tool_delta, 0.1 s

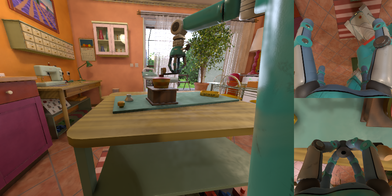R 169 -14 585, 0 100 0, -87 0 49, 20, tips 0 -17 122, 17 0 122, 0 17 122, -16 0 123. L -294 -280 82, 0 100 0, 71 0 71, 126, tips 0 73 123, 73 0 123, 0 -73 123, -73 0 123. Base. Head -45 14. Camera 926, 0 24 97, 100 0 0

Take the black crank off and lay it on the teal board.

R482496547500500503485t500521487i469500478m500468477r532500477 L500500500 B500500500
